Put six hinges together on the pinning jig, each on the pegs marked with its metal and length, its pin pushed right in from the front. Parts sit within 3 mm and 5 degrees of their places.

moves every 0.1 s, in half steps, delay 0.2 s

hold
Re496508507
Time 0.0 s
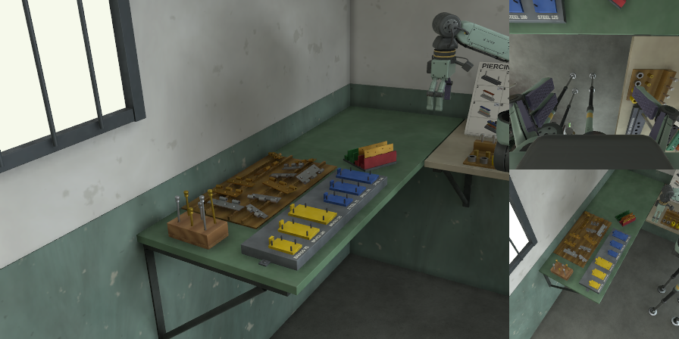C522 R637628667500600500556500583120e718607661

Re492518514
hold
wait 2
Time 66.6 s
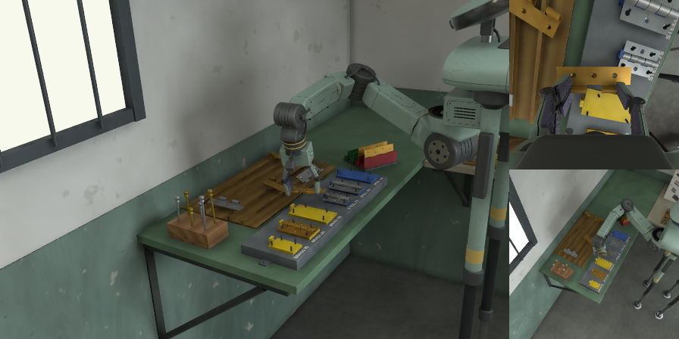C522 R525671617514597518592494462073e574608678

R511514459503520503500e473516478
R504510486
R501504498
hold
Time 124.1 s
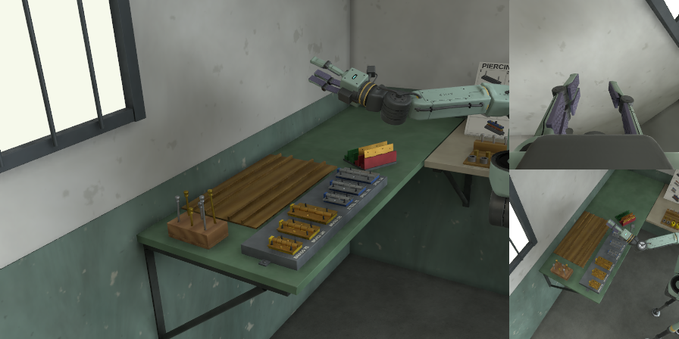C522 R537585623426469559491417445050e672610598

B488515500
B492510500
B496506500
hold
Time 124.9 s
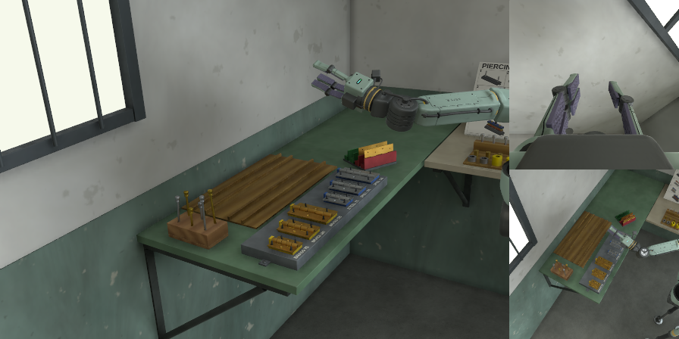C522 R538585612426469559491417445050e673610585

hold
R498502499
R493508496501502496500e492510508
R479520493504504491500e478520519
R455544482509506480500e454518527
R432568474512508468478e430512531
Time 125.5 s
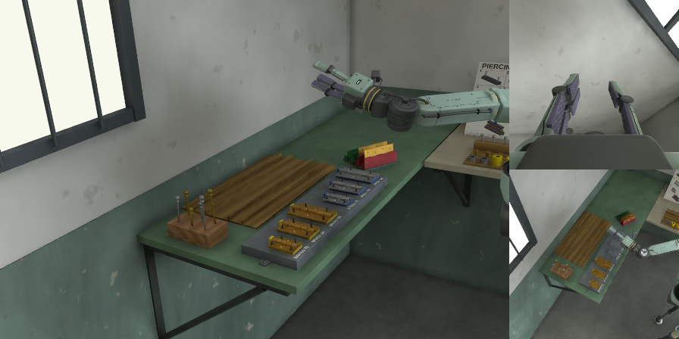C522 R537585612426469560490417445050e672611585

R416582466514510460500e408512534
R414586465517510459500e401512530
R411590462517508457500e397502521
R412590465517506457500e397510516
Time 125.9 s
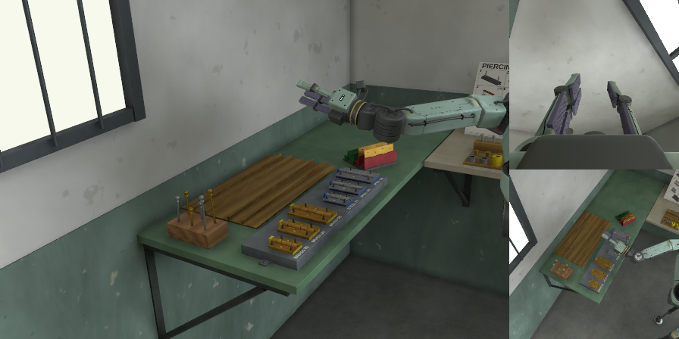C522 R523599606424481562468428439038e654615593

R412588465517504457500e397506508
R412588465517502457500e397518506
R411588462517500457500e396508496
R411590462516500455500
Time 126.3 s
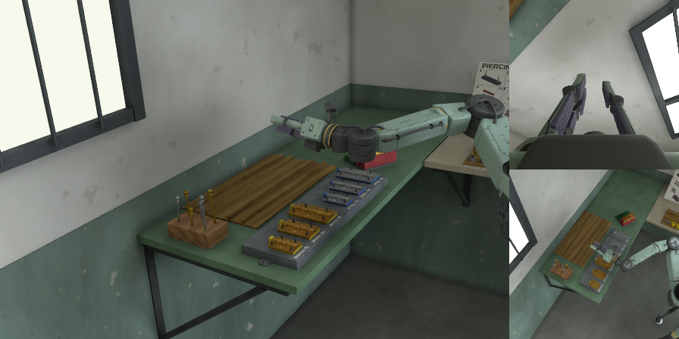C522 R507615600423494564449446433028e638616595

R414586465517498457500
R414584465517496457500e402518481
R414586465515494456500e401528476
R414586467515494458500
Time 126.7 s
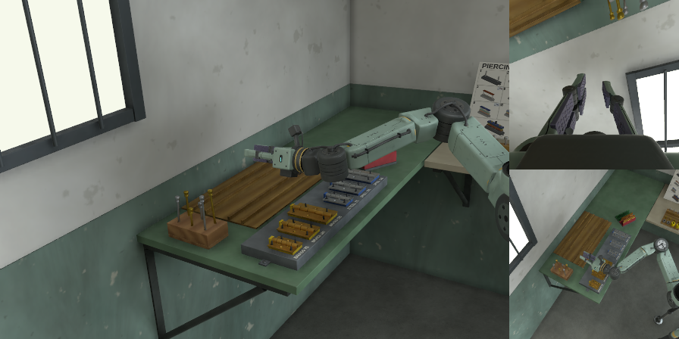C522 R489634593424510564436473428028e616616593

R423570478513494466500
R438552490508494477500
R462530503503496488500
R482514506501498496500
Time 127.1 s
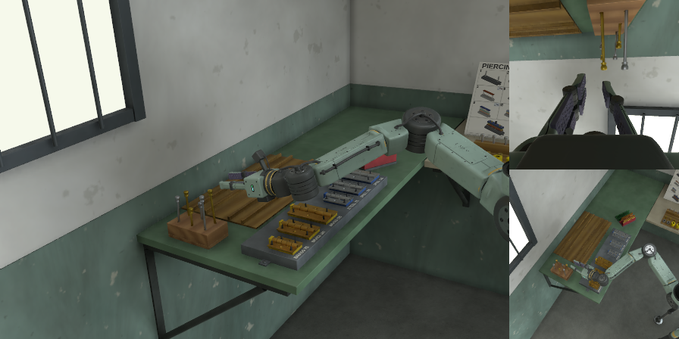C522 R471650586426524563435500424028e597620587

hold
hold
hold
R499498502
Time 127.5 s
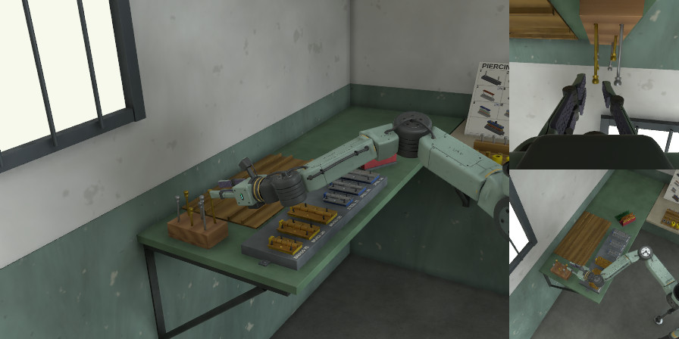C522 R466655587427527562436504423028e592622585

hold
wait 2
R496502501
R491504502501500502500
R484508506503500505500
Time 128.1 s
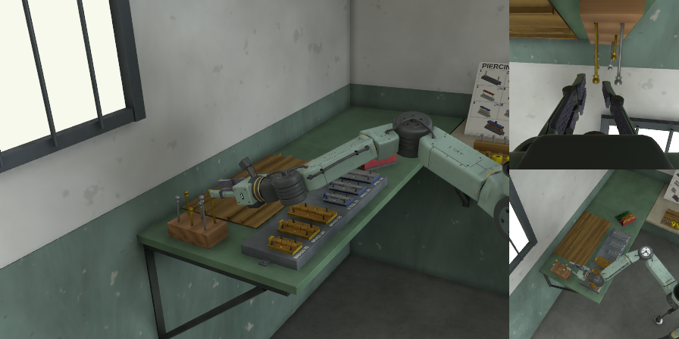C522 R466654587426527562436504423028e592622585

R480508513
R479508517501500502500
R479506517
R484506514
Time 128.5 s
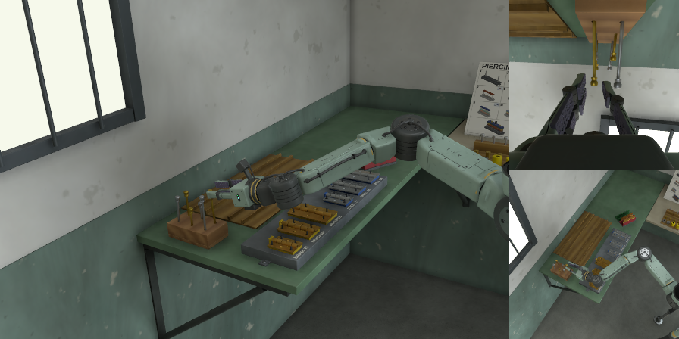C522 R463656588426524563436504423028e590624584

R487504509
R495502505
hold
R499500502
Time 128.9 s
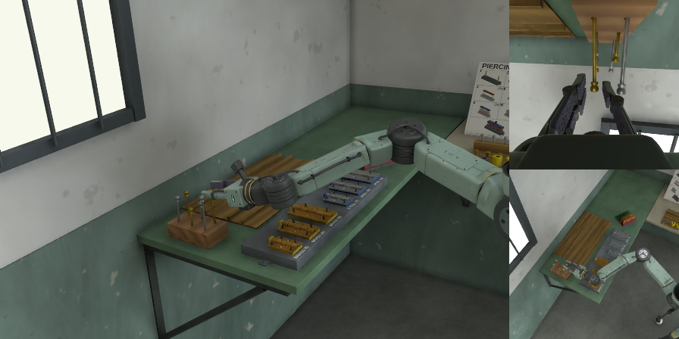C522 R459657591426524563436504423028e588626583

R500500500500500500479
R500500500
hold
hold
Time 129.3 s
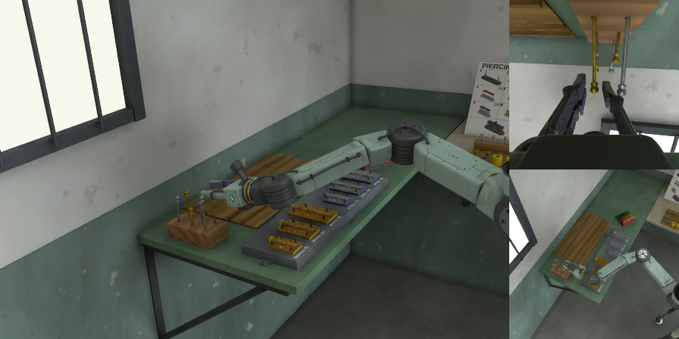C522 R459657591426524563436504423025e588626584

hold
hold
hold
hold
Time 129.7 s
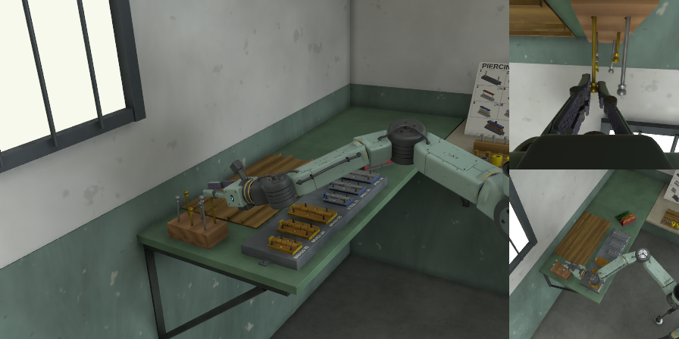C522 R459657592426524563436504423012e588626584

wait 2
R498488499
R501474498
R501446498498500501500
R507430496493502502500e514456495
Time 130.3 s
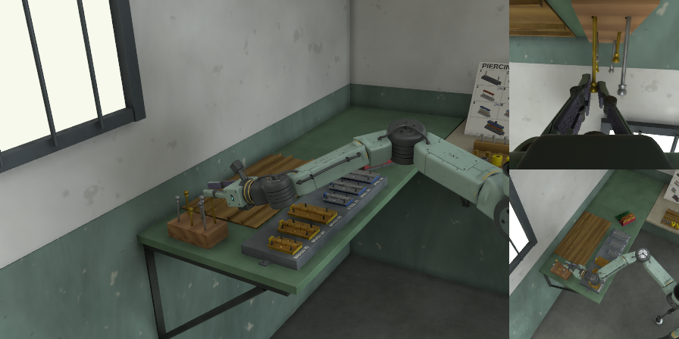C522 R459656592426524563436504423011e588626583

R533444494475506510500
R563478488454512517500
R592510487433522526500
R612526484418532528500
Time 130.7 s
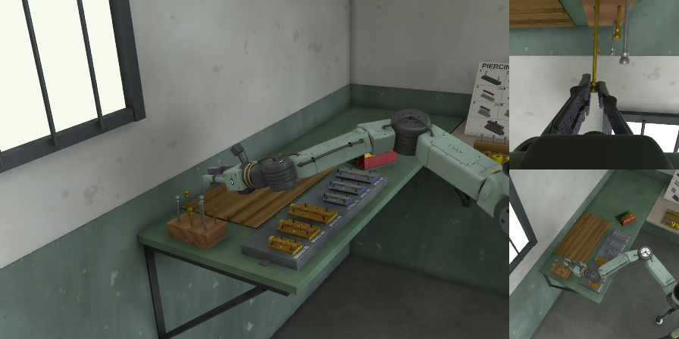C522 R462645590426527562435497424011e591619583

R622534482411540531500e577558547
R624534485412544529500e571560537
R622536484414548527500e570568533
R622536482415552523500e562574524
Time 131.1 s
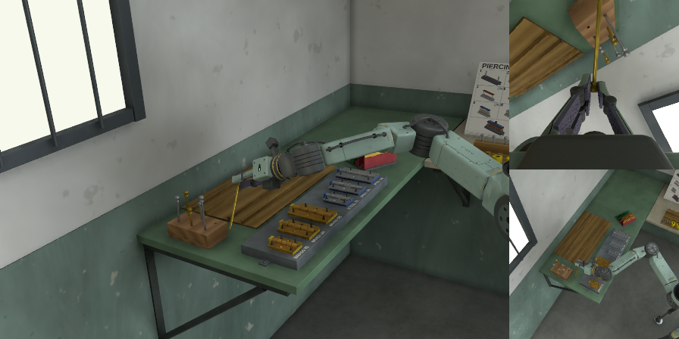C522 R486649587432547556428444459011e610630594

R622536482418558522500e554572516
R624538483421564519500e551574511
R624536483423568517500e552568507
R624534483426570514500e568534507
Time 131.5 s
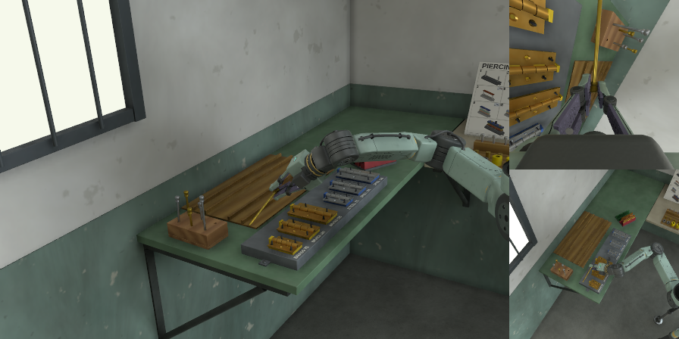C522 R508655583439563548435426515011e620641598

R624536483429574510500e585486506
R622534484434578508500e597458502
R624536483435582504500e602460496
R622538482438584500500e601476491
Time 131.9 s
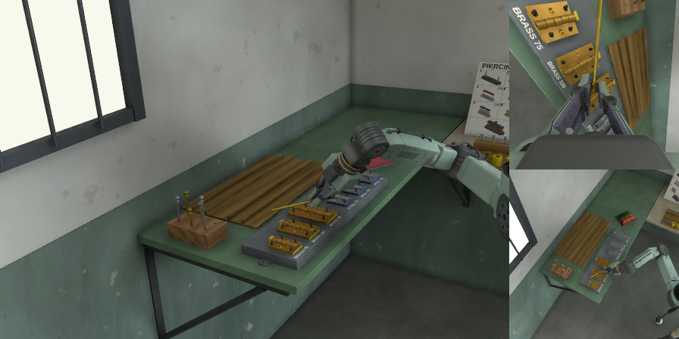C522 R533662580452579537466444575011e634648599

R620538482443584497500e597486486
R616538483450584495500e598488480
R597546486460572496500e591482474
R571552490472552495500e568500478
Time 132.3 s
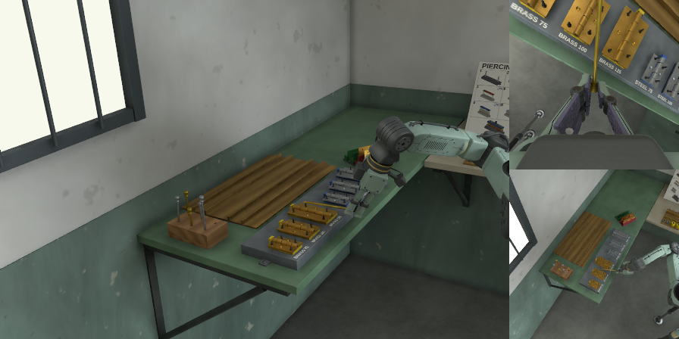C522 R560670575470593522525485596011e659642597

R539544494485530496500e536510489
R515528498
R502514501
hold
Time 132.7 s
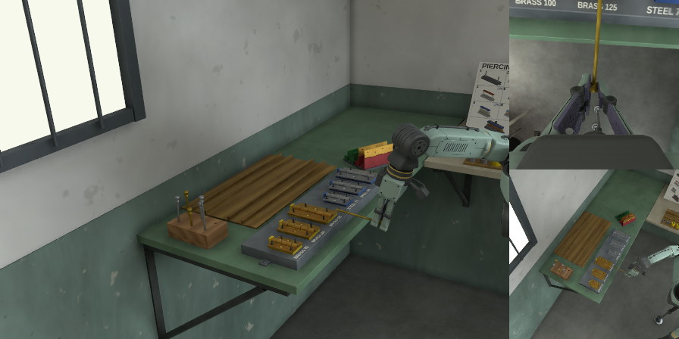C522 R573678574477596515554500584011e669642594

R500500500
hold
hold
R500500500
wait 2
R495502503499498498500
R493502504497496495500
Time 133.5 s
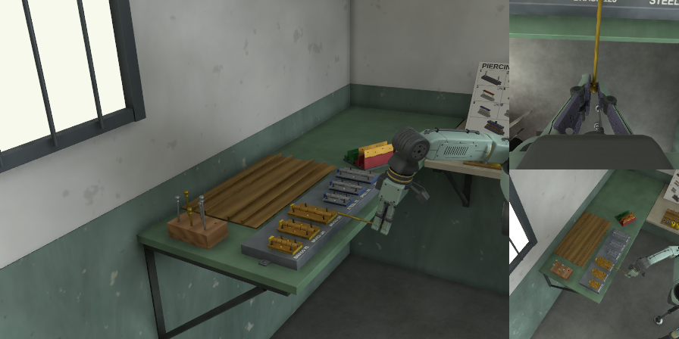C522 R573680574478596515554500584011e669643594

R493502502495496495500
R496502501497496495500
R493502502499496498500
R488500505
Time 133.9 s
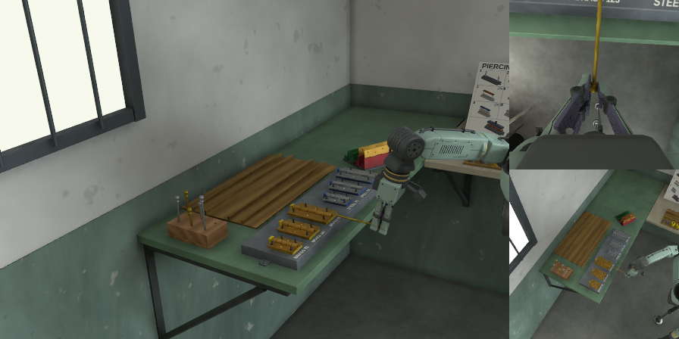C522 R572680574481597512553500585011e667643594

R485500509
R485500511
R490500508
R495500505500500500500
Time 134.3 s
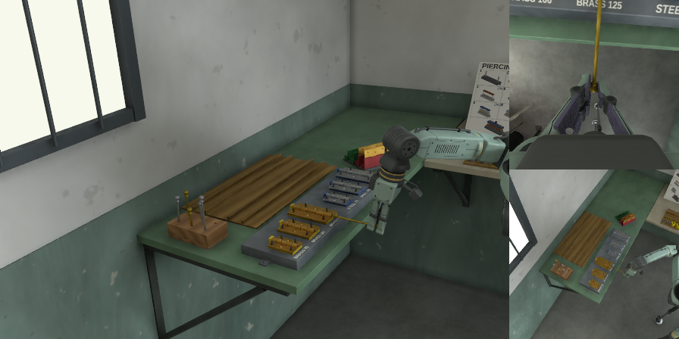C522 R569681575481598511551500586011e665643595

hold
hold
R487500509
R477500517
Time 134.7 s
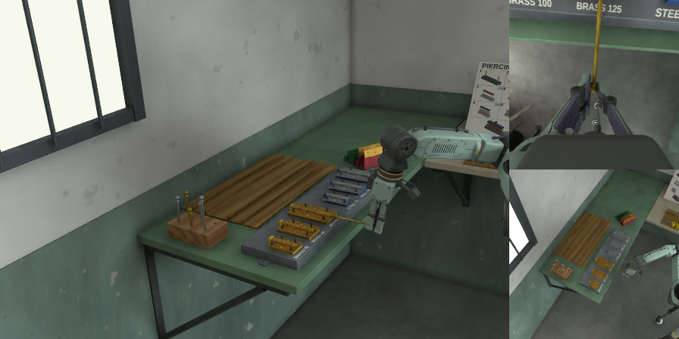C522 R569681576482598511551500586011e664643595

R462500525
R452500533
R447500538e463490509
R444500539
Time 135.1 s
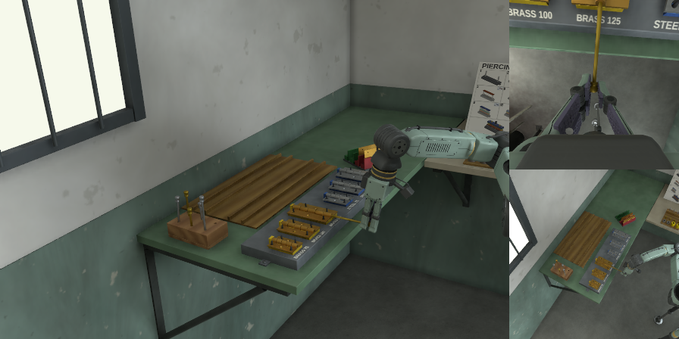C522 R565681579482598510551500586011e660643596

R444500539
R447498538
R457498530
R469500523
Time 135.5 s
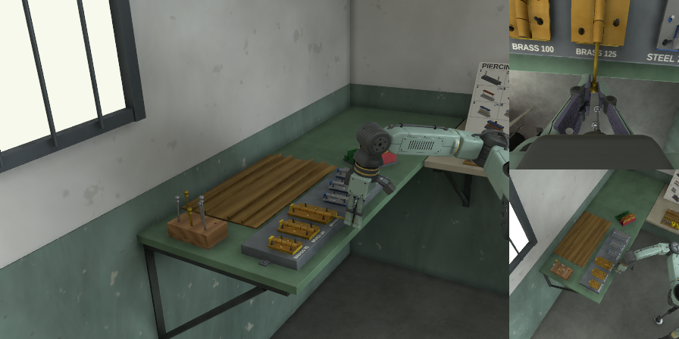C522 R555681585483598510551500586011e652642598

R481500516
hold
hold
hold
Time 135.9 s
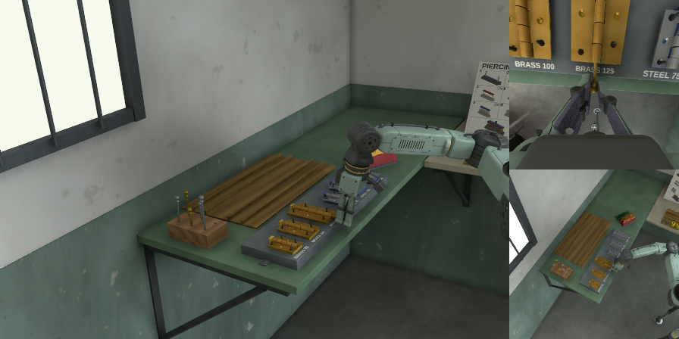C522 R550681589482598510551500586011e647642599

R495498505501502502510
R495498505501502502509
R495500505
hold
R507498496
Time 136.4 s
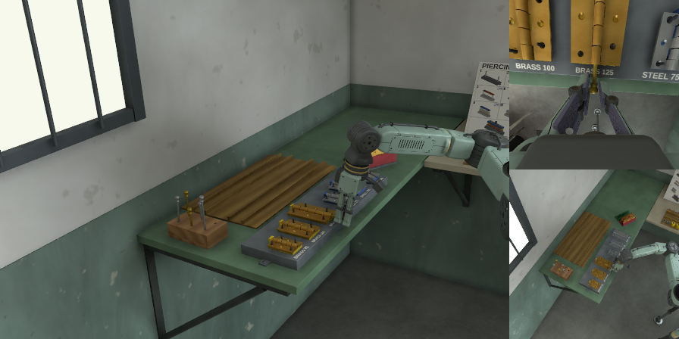C522 R550680589482598511551500586020e647642599

R518496486
R523496481
R520498478e513496497
R509500480e502494499
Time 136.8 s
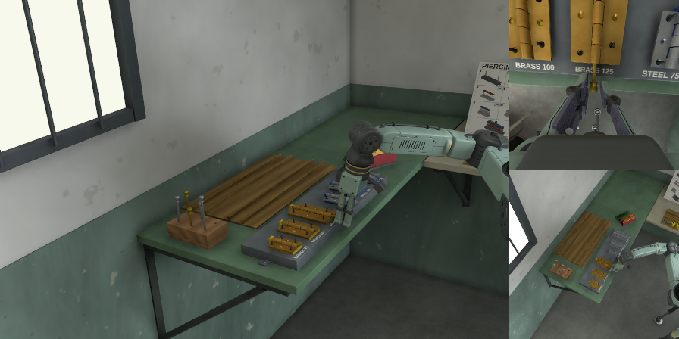C522 R551680588481598511551500586020e649642599

R497500479e494490500
R490500483
R487500493
R487500503
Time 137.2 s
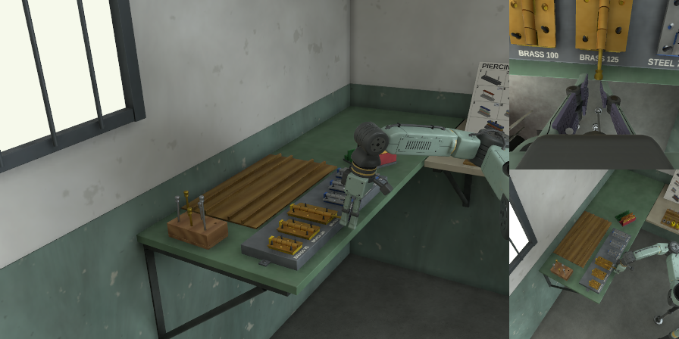C522 R553680583481598511551500586020e649640599

R483500508
R480500511
R475500518
R475500518
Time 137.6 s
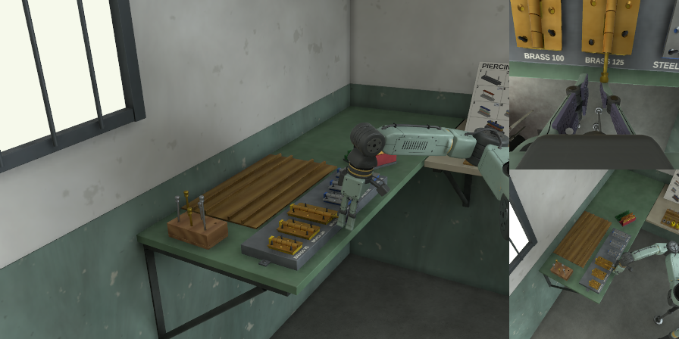C522 R551680583482598511552500586020e646640599

R473500518
R475500518501498502500
R475500518
R478500515
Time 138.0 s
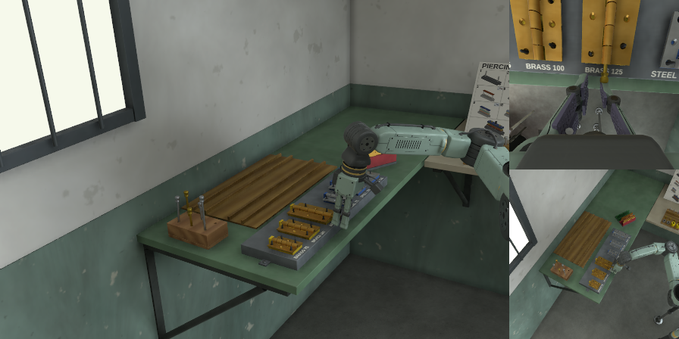C522 R547680586483598510552500586020e644640599

R483500510
R485500511
hold
hold
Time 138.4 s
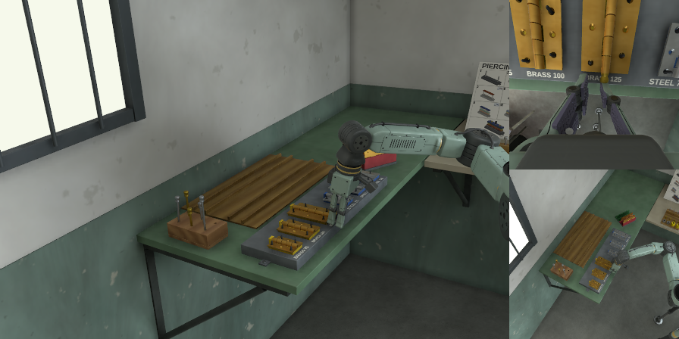C522 R545680587483598510552500586020e641640599

R495500503
R502498499
R505490495
R503476495503496503508e506482500
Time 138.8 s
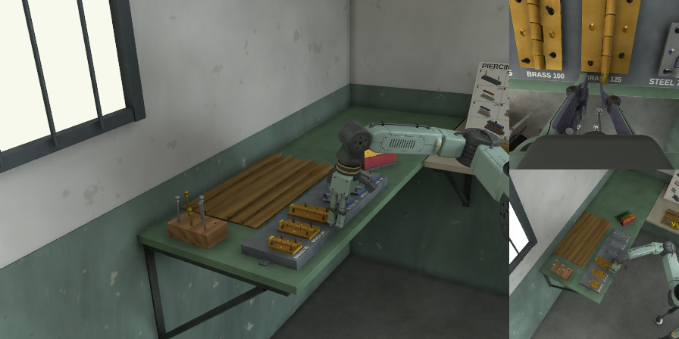C522 R545680587483598510552500586020e641640599

R490456491510486501500
R468444488521472497500
R435452481537452493500
R406464480551438488500
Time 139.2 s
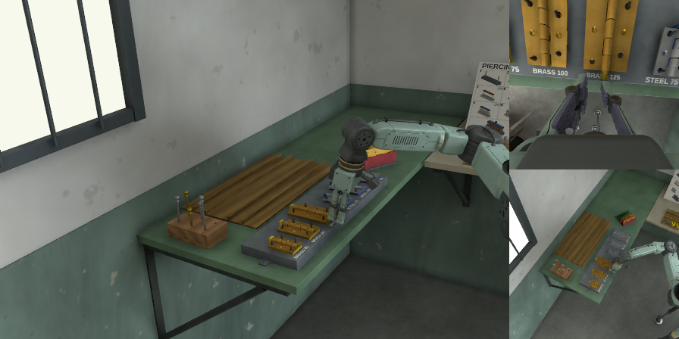C522 R545675586481597513548498588026e642637599

R390474478557430480500e378426470
R384476478560428474500
R386476478561430471500
R384476478563432465500
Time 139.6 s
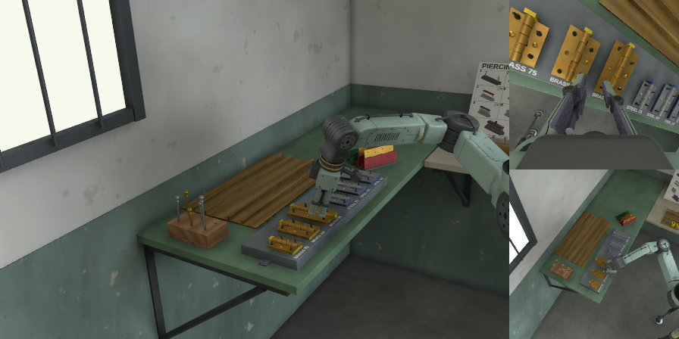C522 R528667582480592535510467594028e622624596

R388480479561438458500e378450427
R384480478562440452500e378456414
R383478480564444446500e380470405
R383480480562450444500e386488398
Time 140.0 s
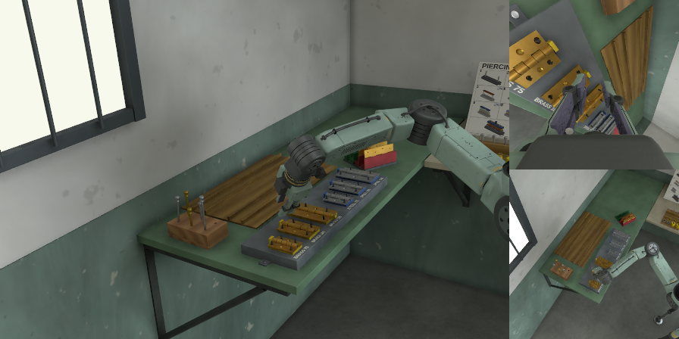C522 R505663578479577561458437565028e597613584

R383480480561456439500e390502391
R383480480560460435500e396518384
R387480483559466431500e401534379
R392484486557472432500e413552380
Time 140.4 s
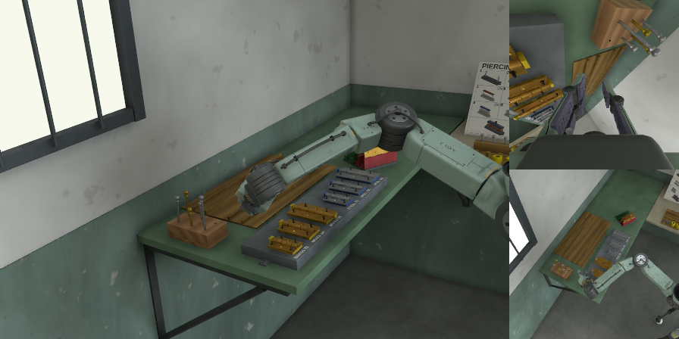C522 R481658574480554582418445516028e573610564

R408488495548480444500e432556396
R431494503535486460500e453560428
R462498511520494478500e478544465
R484504512508496492500e491526496
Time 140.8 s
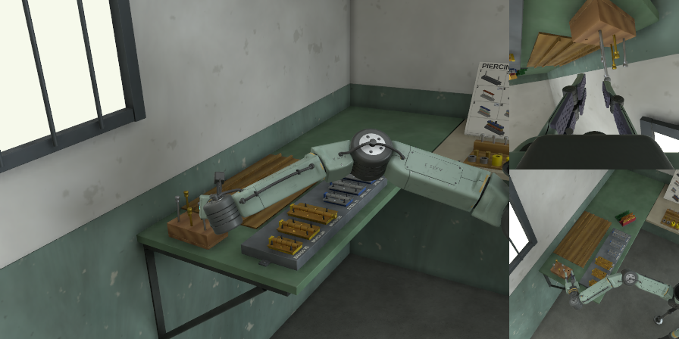C522 R460655571483529594402488486028e555619540

R497502510502498499500
hold
hold
R499502502
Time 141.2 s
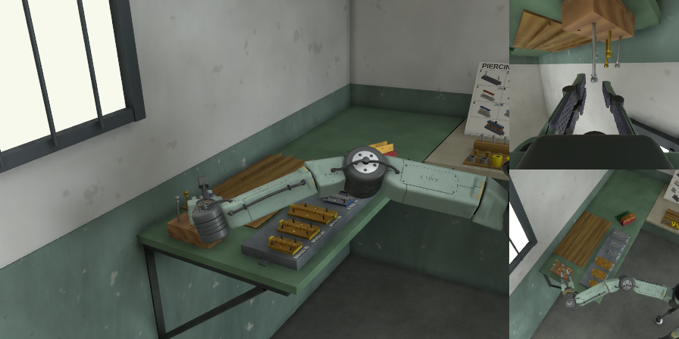C522 R455654573482523596402499482028e552625536

hold
hold
hold
R497504510
R494506521501500498500
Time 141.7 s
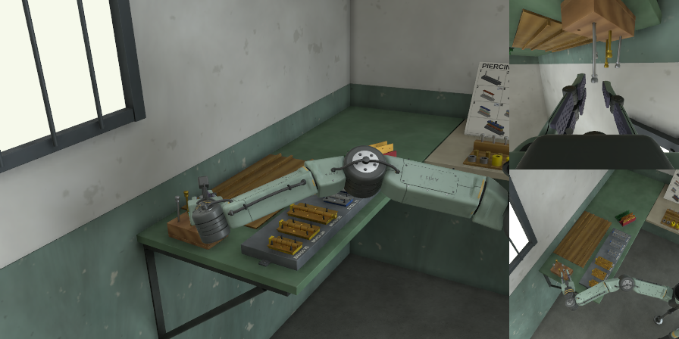C522 R455655573482522596402499482028e552625536

R494508530
R495508528
R496508524
R496506515
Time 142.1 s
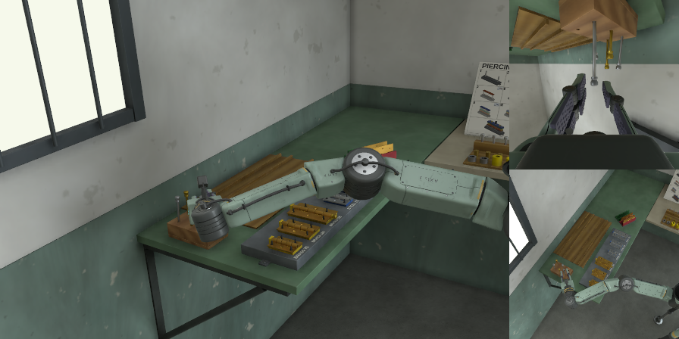C522 R454656578482522596402500482028e552627537

R498502508
R499500504
hold
hold
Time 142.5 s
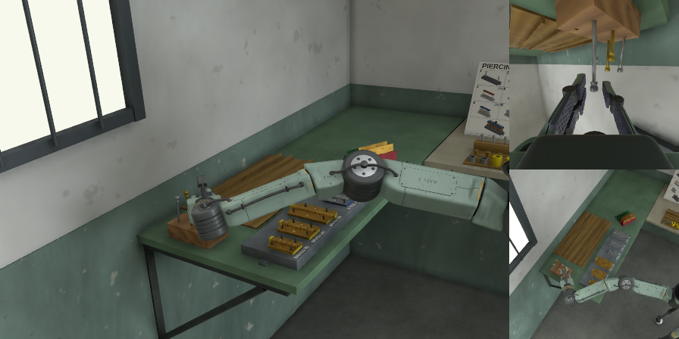C522 R453657580482522596402500482028e552628537

hold
R500498500500500500479
hold
R500500500
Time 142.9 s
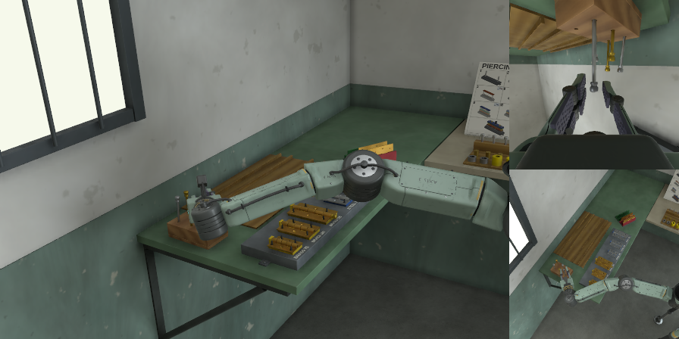C522 R453657581482522596402500482028e552628537

hold
hold
hold
hold
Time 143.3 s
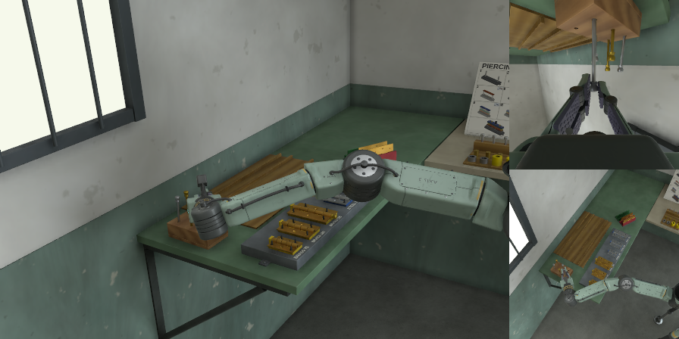C522 R453657581482522596402500482012e552628537

hold
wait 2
R500490500
R500474500
R502444499
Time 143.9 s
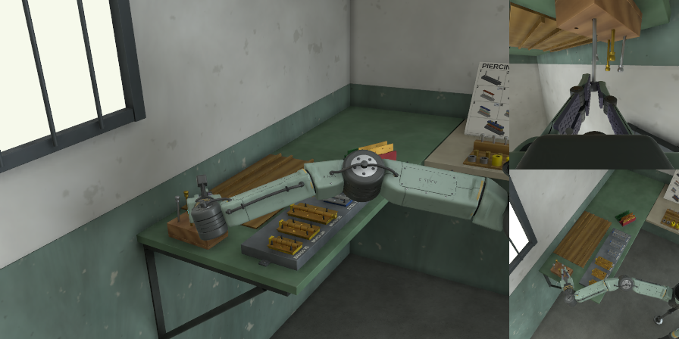C522 R454657581482522596402500482011e552628537

R508430500497500503500
R530444510490502514500
R560474522483504525500e551434575
R592500534474508535500
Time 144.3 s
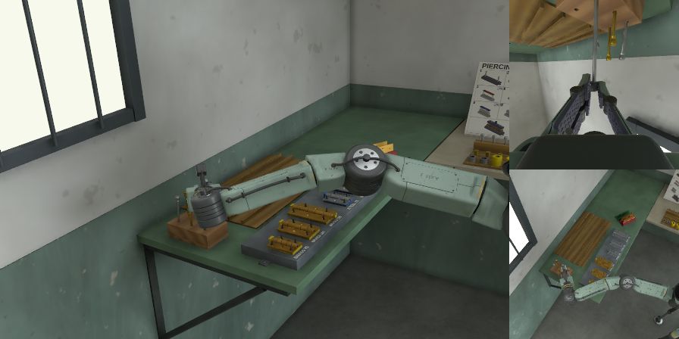C522 R454647580482523596402500482011e553623538

R614516540467512541500e595454626
R623522542464516544500e604478626
R625524545464518544500e610486616
R623522544464520542500e614492600
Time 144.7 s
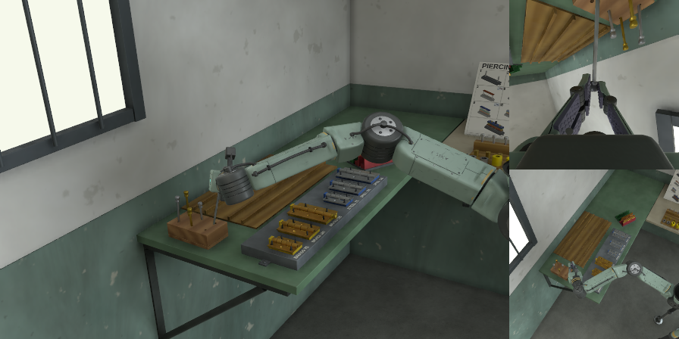C522 R474646587479536591405471490011e574610564

R625524545462524542500e621500591
R623524544463526540500e622510579
R623526544461526539500e630518573
R625526543461528539500e634528566
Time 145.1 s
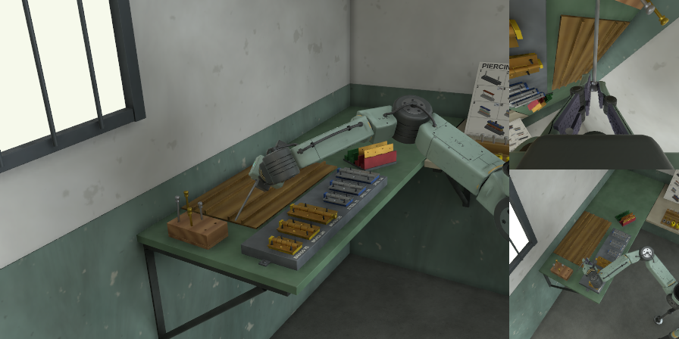C522 R495650594477549584416447509011e591609579

R627526545461530537500e640538557
R625526545462532536500e639544545
R623526544460534533500e641538529
R623524542461536531500e642540516
